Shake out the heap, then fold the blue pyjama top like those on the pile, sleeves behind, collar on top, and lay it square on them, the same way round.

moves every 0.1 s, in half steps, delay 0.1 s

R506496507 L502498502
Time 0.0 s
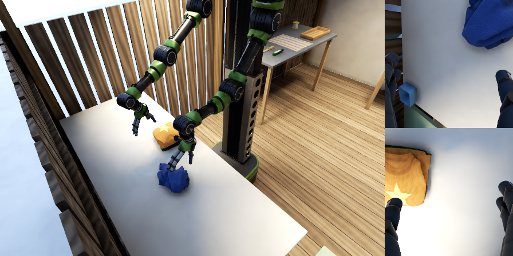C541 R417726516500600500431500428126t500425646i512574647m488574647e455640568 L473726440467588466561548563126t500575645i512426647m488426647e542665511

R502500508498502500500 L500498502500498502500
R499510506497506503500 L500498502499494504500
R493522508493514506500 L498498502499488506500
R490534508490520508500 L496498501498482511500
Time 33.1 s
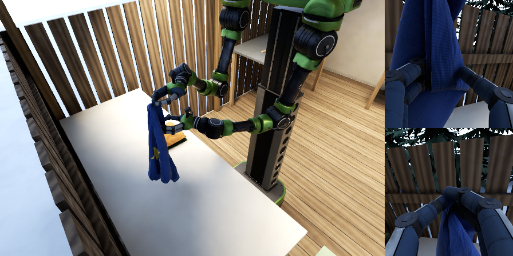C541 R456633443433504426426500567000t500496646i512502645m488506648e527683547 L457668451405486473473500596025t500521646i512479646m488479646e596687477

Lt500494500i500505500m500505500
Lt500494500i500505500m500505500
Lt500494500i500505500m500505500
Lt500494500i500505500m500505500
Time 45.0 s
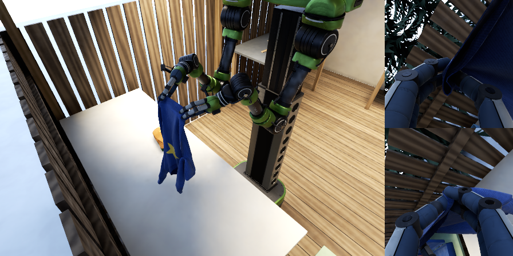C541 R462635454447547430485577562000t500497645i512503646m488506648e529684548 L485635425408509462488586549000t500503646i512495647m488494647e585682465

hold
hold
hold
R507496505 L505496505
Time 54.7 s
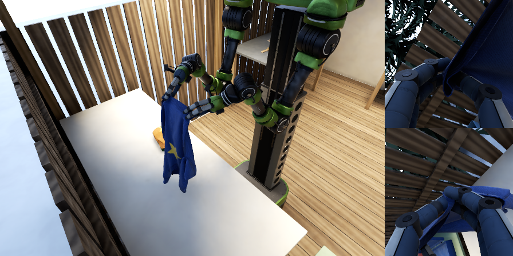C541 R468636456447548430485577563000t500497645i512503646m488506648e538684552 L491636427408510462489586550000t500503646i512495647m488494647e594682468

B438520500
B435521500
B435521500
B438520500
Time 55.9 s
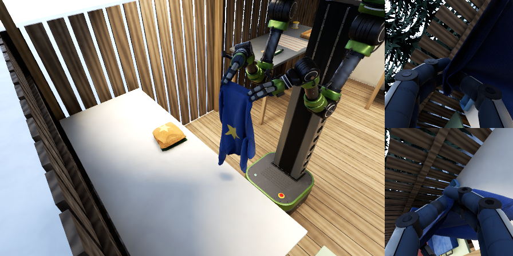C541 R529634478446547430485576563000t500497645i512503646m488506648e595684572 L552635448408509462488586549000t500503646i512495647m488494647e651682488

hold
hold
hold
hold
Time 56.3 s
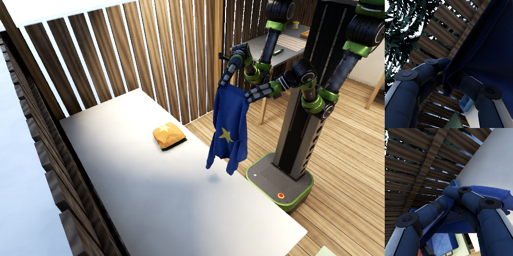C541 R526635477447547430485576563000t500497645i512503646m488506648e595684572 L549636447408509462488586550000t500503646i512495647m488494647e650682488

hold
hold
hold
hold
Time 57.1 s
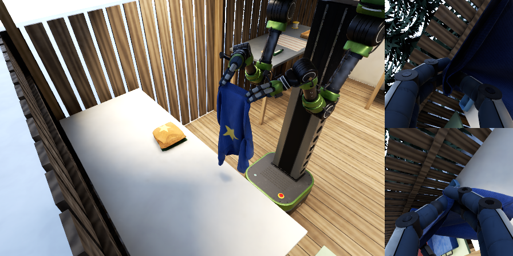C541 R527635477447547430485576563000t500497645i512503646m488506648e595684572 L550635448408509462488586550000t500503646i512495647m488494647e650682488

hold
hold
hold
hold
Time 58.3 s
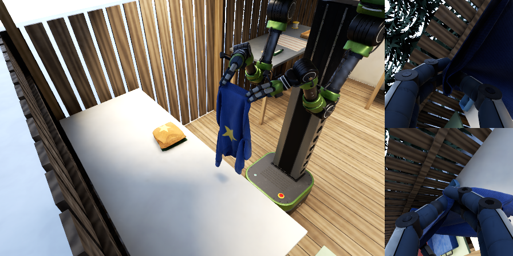C541 R527635477447547430485576563000t500497645i512503646m488506648e595684572 L550635448408509462488586550000t500503646i512495647m488494647e650682488

hold
hold
hold
hold
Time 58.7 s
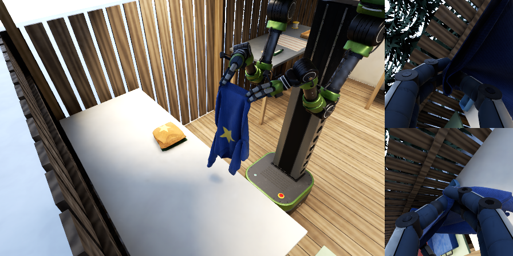C541 R527635477447547430485576563000t500497645i512503646m488506648e595684572 L550635448408509462488586550000t500503646i512495647m488494647e650682488

hold
hold
hold
hold
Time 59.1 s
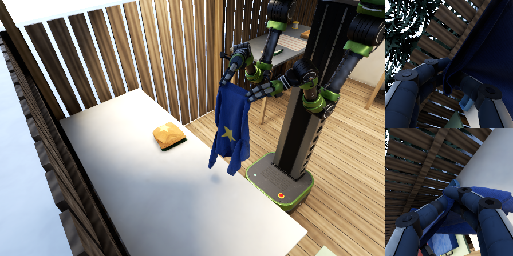C541 R527635477447547430485576563000t500497645i512503646m488506648e595684572 L550635448408509462488586550000t500503646i512495647m488494647e650682488

hold
hold
hold
hold
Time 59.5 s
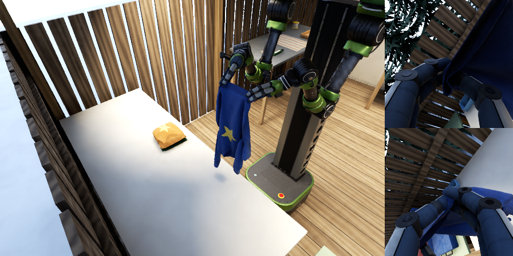C541 R527635477447547430485576563000t500497645i512503646m488506648e595684572 L550635448408509462488586550000t500503646i512495647m488494647e650682488

hold
hold
hold
hold
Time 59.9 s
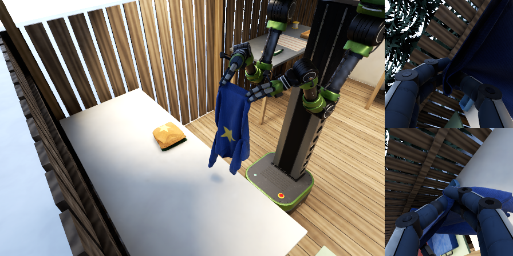C541 R527635477447547430485576563000t500497645i512503646m488506648e595684572 L550635448408509462488586550000t500503646i512495647m488494647e650682488

hold
hold
hold
hold
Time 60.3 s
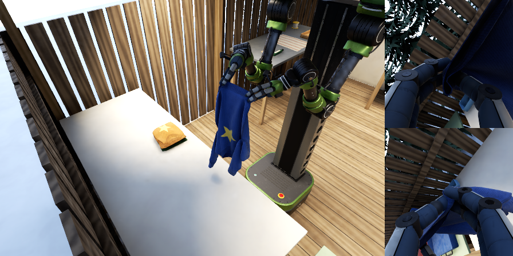C541 R527635477447547430485576563000t500497645i512503646m488506648e595684572 L550635448408509462488586550000t500503646i512495647m488494647e650682488

hold
hold
hold
hold
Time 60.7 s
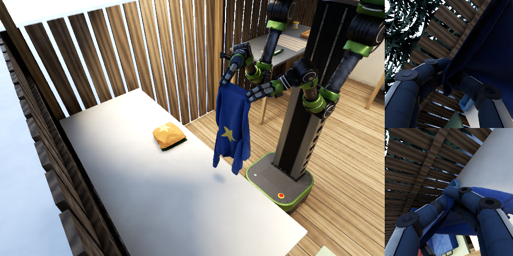C541 R527635477447547430485576563000t500497645i512503646m488506648e595684572 L550635448408509462488586550000t500503646i512495647m488494647e650682488

hold
hold
hold
hold
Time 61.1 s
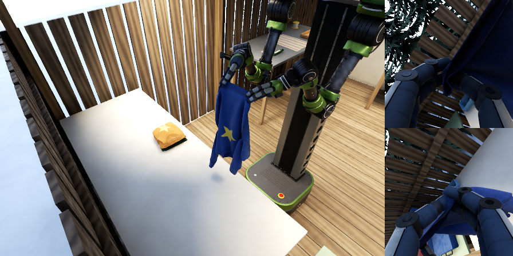C541 R527635477447547430485576563000t500497645i512503646m488506648e595684572 L550635448408509462488586550000t500503646i512495647m488494647e650682488

hold
hold
hold
hold
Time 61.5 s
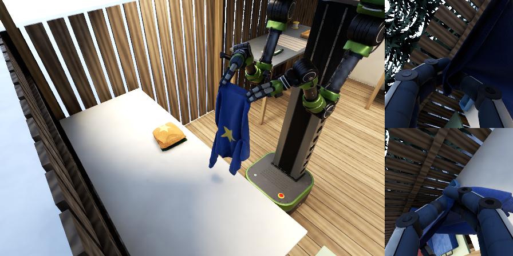C541 R527635477447547430485576563000t500497645i512503646m488506648e595684572 L550635448408509462488586550000t500503646i512495647m488494647e650682488

hold
hold
hold
hold
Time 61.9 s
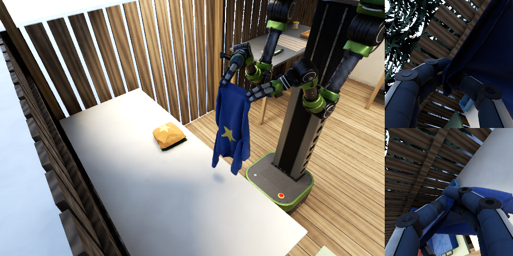C541 R527635477447547430485576563000t500497645i512503646m488506648e595684572 L550635448408509462488586550000t500503646i512495647m488494647e650682488

hold
hold
hold
hold
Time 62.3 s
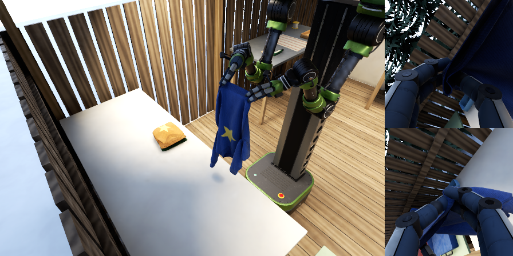C541 R527635477447547430485576563000t500497645i512503646m488506648e595684572 L550635448408509462488586550000t500503646i512495647m488494647e650682488

hold
hold
hold
R500506502 L500506502
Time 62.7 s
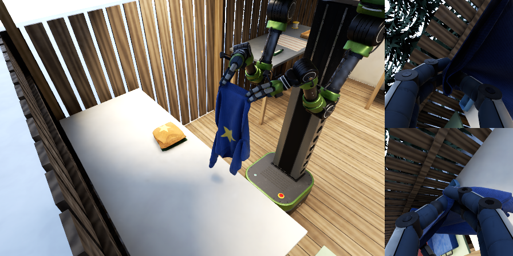C541 R527635477447547430485576563000t500497645i512503646m488506648e595684572 L550635448408509462488586550000t500503646i512495647m488494647e650682488

R500516502 L500516500
R498532500502500500500 L500532498
R498544498503500497500 L498542498500500498500
R496554499 L497554497
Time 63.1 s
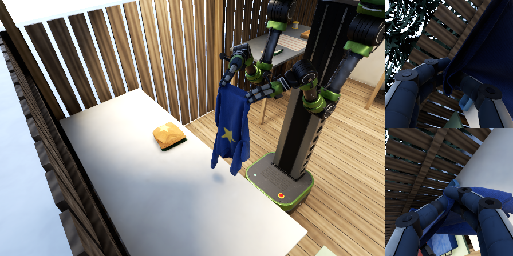C541 R527637477447547430485576563000t500497645i512503646m488506648e596685573 L550637448408509462488586550000t500503646i512495647m488494647e652682489

R495562497503500497500 L495562497500498498500
R493568497503502497500 L495566495500498498500
R493568495503500497500 L493568495502500498500
R490570494503500497500 L492568493501500496500
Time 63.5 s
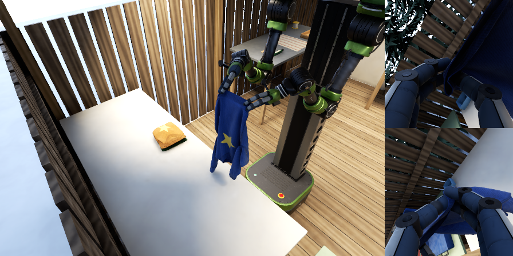C541 R526646476447549431486575564000t500497645i512503646m488506648e598686576 L549647447408510462489586550000t500503646i512495647m488494647e656684492

R490570494503500497500 L492570493
R490572492503500497500 L492570491501500496500
R490572494503500497500 L490570492
R488570492503500497500 L490570492501500496500
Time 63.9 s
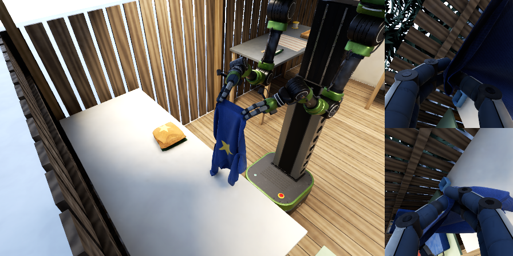C541 R525656475448551432487574566000t500497645i512503646m488506648e601687579 L547656446408512462490586550000t500503646i512495647m488494647e660686494

R488570492503500497500 L488570490
R488570490503502497500 L488570490501500496500
R488568490503502497500 L488570490
R485566489503500497500 L487568488502500498500
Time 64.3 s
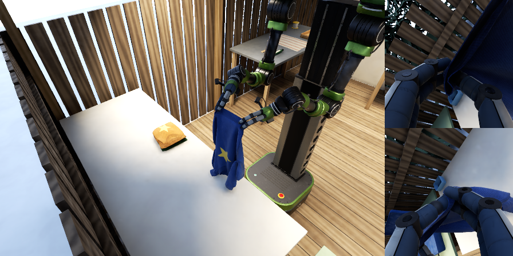C541 R522668473449554433488573567000t500497645i512503646m488506648e602688581 L545669444409514462492586551000t500503646i512495647m488494647e663687495

R485566489503500497500 L485566489502500498500
R483564487503500497500 L485564487501500496500
R483564487503500497500 L483564487
R481562486503500497500 L481562486501500496500
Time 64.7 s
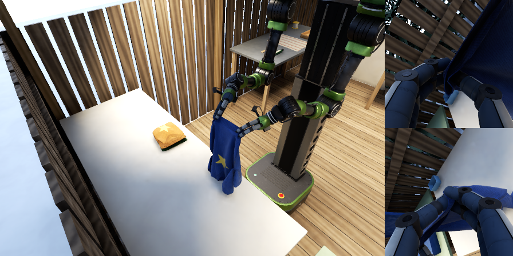C541 R520678472450556434490572569000t500497645i512503646m488506648e602688581 L543678442409516462493586551000t500503646i512495647m488494647e663687496

R479562486505500497500 L480562484
R476560483 L478560482
R475558481505500497500 L475560481
R473558479 L473558479502500498500
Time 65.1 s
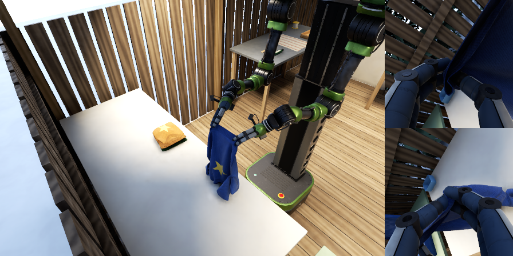C541 R516689469451558435491570570000t500497645i512503646m488506648e601687579 L539689439409518462495585552000t500503646i512495647m488494647e662686495

R471556478503500497500 L471558478
R468556476503500497500 L468556476
R465554473503500497500 L468556474
R464554473505500497500 L465554473502498498500
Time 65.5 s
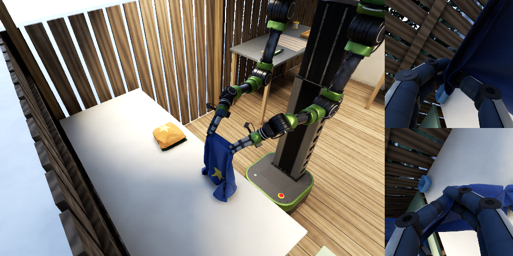C541 R512698465452560437492569572000t500497645i512503646m488506648e597686576 L534699436409519463496585552000t500503646i512495647m488494647e659685493

R463552471505500497500 L463552471
R464548473 L464548473
R466544475503500497500 L466544475500500498500
R471536480 L473534479
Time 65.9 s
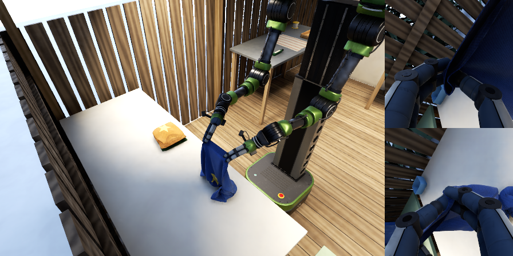C541 R506707461453563438493567574000t500497645i512502646m488506648e591683570 L528707431410520462496585553000t500503646i512495647m488494647e653683489

R478526484502502498500 L480526484
R488516490 L490516490
hold
hold
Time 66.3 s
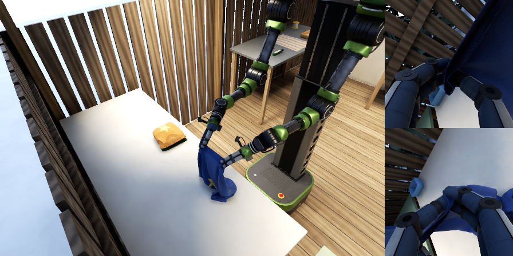C541 R501712457453564439494567574000t500497645i512502646m488506648e587680566 L524712428410520462497585553000t500503646i512495647m488494647e649681486

hold
hold
L500498502
hold
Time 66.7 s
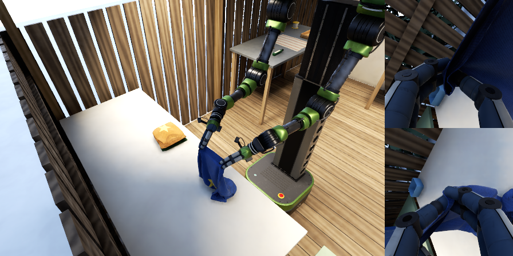C541 R501713457453564439494567574000t500497645i512503646m488505648e587680566 L524713428410520462497585553000t500503646i512495647m488494647e648680486

R498498500
R497500497
R497500497
hold
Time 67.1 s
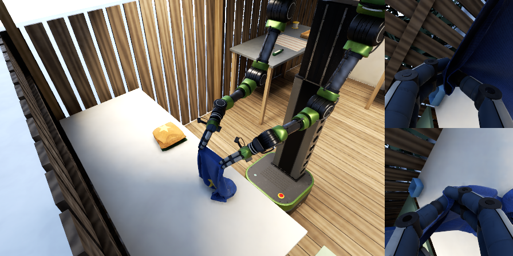C541 R501713457453564439494567574000t500497645i512503646m488505648e587680566 L524713428410520462497585553000t500503646i512495647m488494647e648680486

R500498500
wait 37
R503498503 L503498503
R505498505 L505498505 B501500500
R508498507 L507498505 B503500500
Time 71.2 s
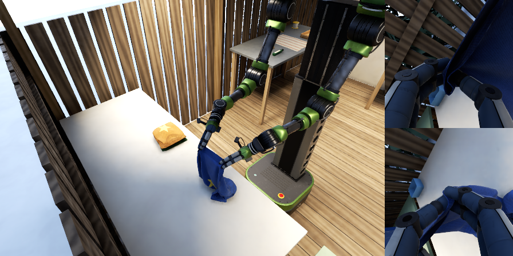C541 R500713456453564439494567574000t500497645i512503646m488505648e586680565 L524713428410520462497585553000t500503646i512495647m488494647e648680486

R510498506 L508498507 B504500500
R510498506 L510500506 B505500500
R510498508 L512500508 B505500500
R515496511 L515498511 B506500500
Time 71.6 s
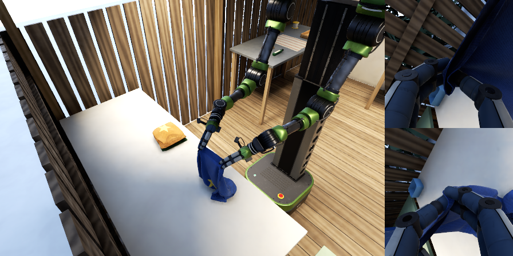C541 R500713456453564439494567574000t500497645i512503646m488505648e586680565 L524713427410520462497585553000t500503646i512495647m488494647e648681486

R517498513 L517496513 B507500500
R520498516 L517496515500500500500 B508500500
R520498516 L520498516 B509500500
R520498516 L520500516 B510500500
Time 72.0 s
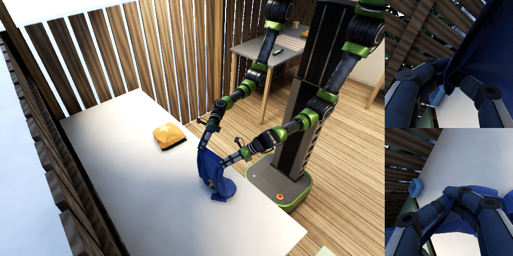C541 R500713456453564439494567574000t500497645i512503646m488505648e586681565 L524713427410520462497585553000t500503646i512495647m488494647e648682485

R524498517 L522498518 B511500500
R525498519 L525500519 B512500500
R527498521 L527498521 B512500500
R529498522 L529498522 B513500500
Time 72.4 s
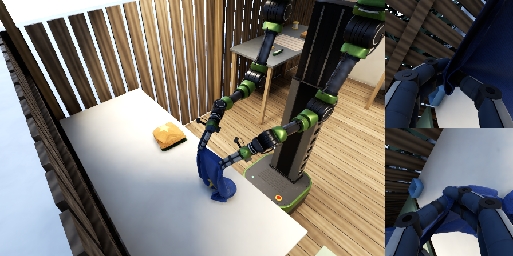C541 R500713456453564439494567574000t500497645i512503646m488505648e585683565 L523713427410521462497585553000t500503646i512495647m488494647e648684485

R529498522500498500500 L530498524 B514500500
R532498524 L532496524 B515500500
R532498524 L532500524 B515500500
R534498525 L532500526 B515500500
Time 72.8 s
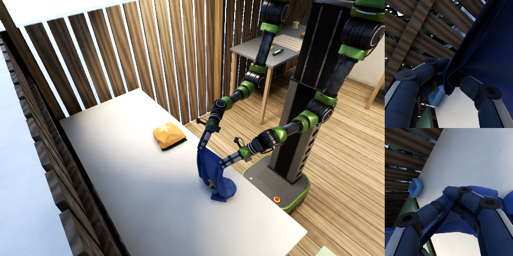C541 R500713456453564439494566574000t500497645i512503646m488505648e584685566 L523713427410521462497585553000t500503646i512495647m488494647e648685484

R535498527 L535500527 B516500500
R537498529 L537498529 B517500500
R537498529 L539498528 B517500500
R537500529 L536498527 B517500500
